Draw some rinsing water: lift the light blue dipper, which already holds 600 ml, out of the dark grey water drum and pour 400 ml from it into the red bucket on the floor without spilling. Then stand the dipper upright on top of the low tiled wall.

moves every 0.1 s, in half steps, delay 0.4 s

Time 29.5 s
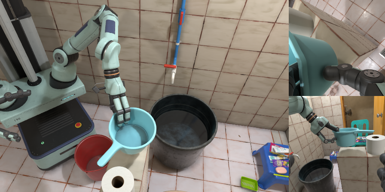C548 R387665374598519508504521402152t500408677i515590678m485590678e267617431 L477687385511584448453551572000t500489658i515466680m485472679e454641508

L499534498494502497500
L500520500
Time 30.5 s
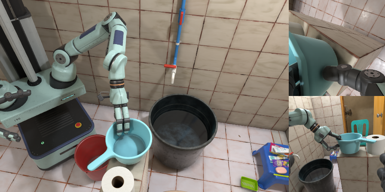C548 R387665374598519508504521402152t500408677i515590678m485590678e267617431 L477700383506581442468557576000t500488658i515466680m485472679e463651512

L502508503495500496500
L500510504
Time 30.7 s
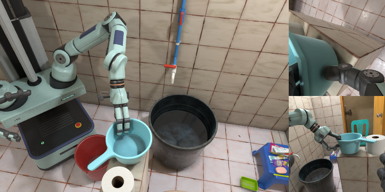C548 R387665374598519508504521402152t500408677i515590678m485590678e267617431 L478700383506581441468557576000t500489658i515466680m485472679e463651512

L499508503
L500508500
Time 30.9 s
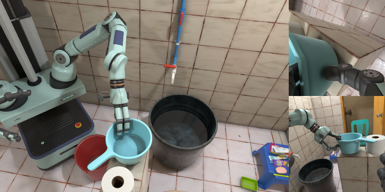C548 R387665374598519508504521402152t500408677i515590678m485590678e267617431 L478700383507580441468558575000t500489658i515466680m485472679e463651512

L500510500
L500510500
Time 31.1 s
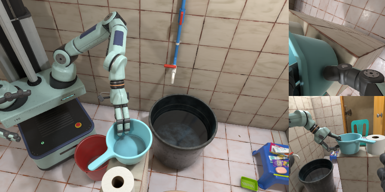C548 R387665374598519508504521402152t500408677i515590678m485590678e267617431 L478702383508580440469559575000t500488658i515466680m485472679e463652513

L500510500
L500498500
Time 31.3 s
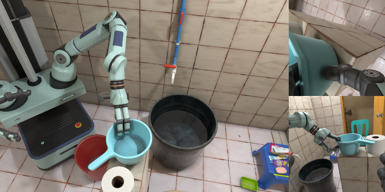C548 R387665374598519508504521402152t500408677i515590678m485590678e267617431 L478703383508579440469560574000t500488658i515466680m485472679e464652514

hold
L500498500
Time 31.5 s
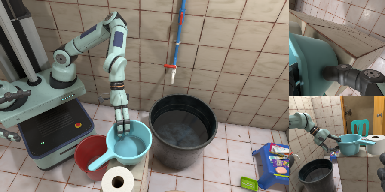C548 R387665374598519508504521402152t500408677i515590678m485590678e267617431 L478704383508579440469560574000t500488658i515466680m485472679e464652514

hold
hold
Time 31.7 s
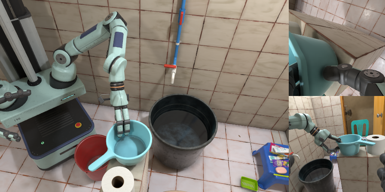C548 R387665374598519508504521402152t500408677i515590678m485590678e267617431 L478704383508579439469560574000t500489658i515466680m485472679e464652514

hold
Lt500493495i500515496m500510497
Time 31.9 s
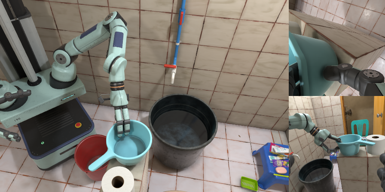C548 R387665374598519508504521402152t500408677i515590678m485590678e267617431 L478704383508579439469560574000t500489658i515466680m485472679e464652514

Lt500524518i500483500m500484501
Lt500527517i500482500m500483501
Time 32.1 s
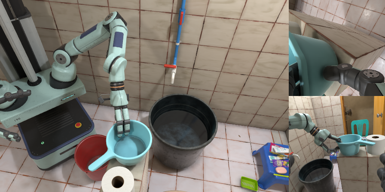C548 R387665374598519508504521402152t500408677i515590678m485590678e267617431 L478704383508579440469560574000t500488658i515466680m485472679e464652514

Lt500528516i500482500m500483501
L501502502t500518504i500493499m500487499
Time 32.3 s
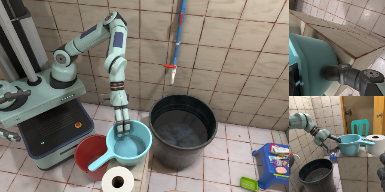C548 R387665374598519508504521402152t500408677i515590678m485590678e267617431 L478704383508579440469560574000t500488658i515466680m485472679e464652514

Lt500514500i500502498m500495498
L500500500t500515500m500499499
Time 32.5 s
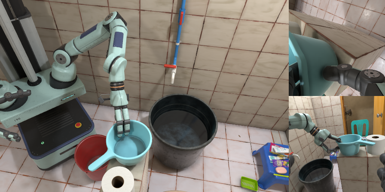C548 R387665374598519508504521402152t500408677i515590678m485590678e267617431 L478704383508579440469560574001t500491661i515465680m485470679e464652514

Lt500522502i500504499m500502500
Lt500523501m500502500
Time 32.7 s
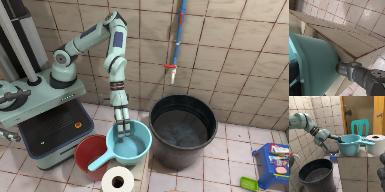C548 R387665374598519508504521402152t500408677i515590678m485590678e267617431 L478704383508579439470560574036t500513675i515451680m485457680e464652514

Lt500520500
Lt500511499
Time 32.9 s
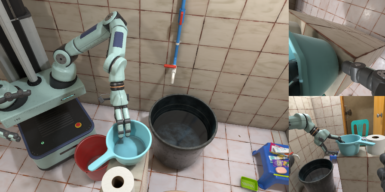C548 R387665374598519508504521402152t500408677i515590678m485590678e267617431 L478704384508579439470560574048t500522676i515450680m485451679e464652514

hold
hold
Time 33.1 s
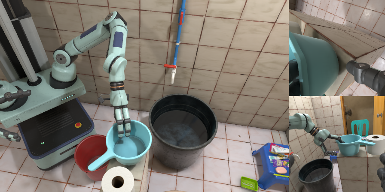C548 R387665374598519508504521402152t500408677i515590678m485590678e267617431 L478704383508579439470560574057t500533677i515453679m485452678e464652514

hold
hold
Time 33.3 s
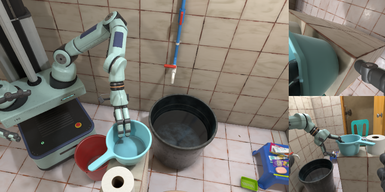C548 R387665374598519508504521402152t500408677i515590678m485590678e267617431 L478704383508579439470560574071t500547677i515453679m485453678e464652514

hold
L500502500
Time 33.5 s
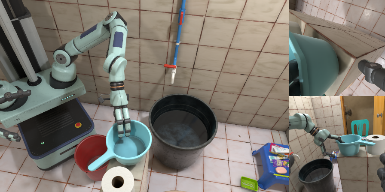C548 R387665374598519508504521402152t500408677i515590678m485590678e267617431 L478704383508579439470560574075t500551677i515453679m485453678e464652514

hold
hold
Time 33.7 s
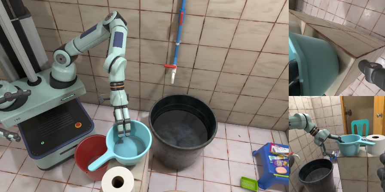C548 R387665374598519508504521402152t500408677i515590678m485590678e267617431 L478704383508579439470560574076t500552677i515453679m485453678e464652514

hold
L500486500
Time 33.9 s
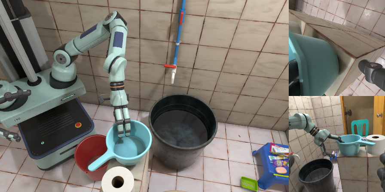C548 R387665374598519508504521402152t500408677i515590678m485590678e267617431 L478704383508579439470560574076t500552677i515453679m485453678e464652514

L499470498
L499454498
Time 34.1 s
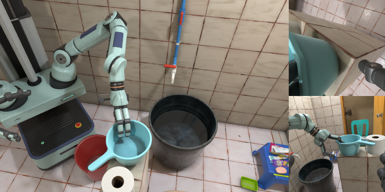C548 R387665374598519508504521402152t500408677i515590678m485590678e267617431 L478704383508579439470560574076t500552677i515453679m485453678e464652514

L499444498
L501438497
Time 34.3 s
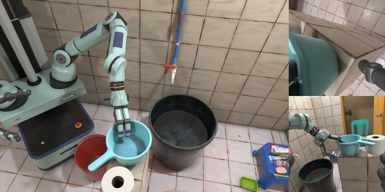C548 R387665374598519508504521402152t500408677i515590678m485590678e267617431 L478704383508579439470560574076t500552677i515453679m485453678e464652514

L499434498
L498426504
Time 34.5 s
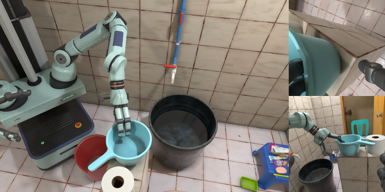C548 R387665374598519508504521402152t500408677i515590678m485590678e267617431 L478701383508579439469560574076t500552677i515454679m485454678e463651514

L492418514e491488496
L486426531e490484515
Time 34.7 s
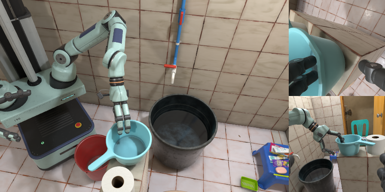C548 R387665374598519508504521402152t500408677i515590678m485590678e267617431 L478696383508579439469560574076t500552677i515454679m485454678e462650513

L481446543e484478532
L480462541e488484532
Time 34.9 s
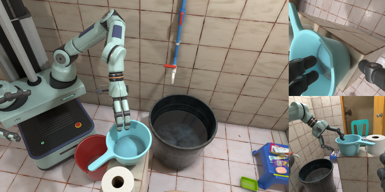C548 R387665374598519508504521402152t500408677i515590678m485590678e267617431 L478689383508579439469560574076t500552677i515454679m485454678e461648512

L485476530e502500520
L494490513e506504506
